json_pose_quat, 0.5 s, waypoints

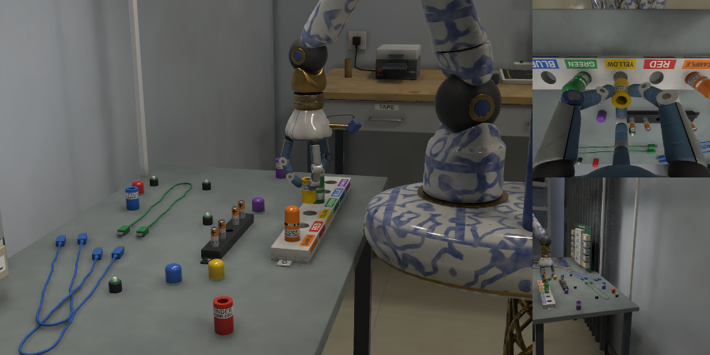R 356 -43 93, 0 0 -100, 50 87 0, 22, tips 0 -19 145, 17 9 145, -17 10 145. Base. Camera 61 1266 489, 27 -92 -28, -96 -28 -2
{"arm": {"position": [0.356, -0.043, 0.093], "rotation": [0.001, -0.256, -0.967, 0.001], "gripper": 0.022, "thumb": [0.000, -0.019, 0.145], "index": [0.017, 0.009, 0.145], "middle": [-0.017, 0.010, 0.145]}, "base": [0.000, 0.000, 0.000]}

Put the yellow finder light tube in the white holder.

{"arm": {"position": [0.355, -0.045, 0.083], "rotation": [-0.001, -0.257, -0.966, 0.005], "gripper": 0.008, "thumb": [0.000, -0.008, 0.140], "index": [0.002, 0.003, 0.138], "middle": [-0.003, 0.002, 0.138]}}
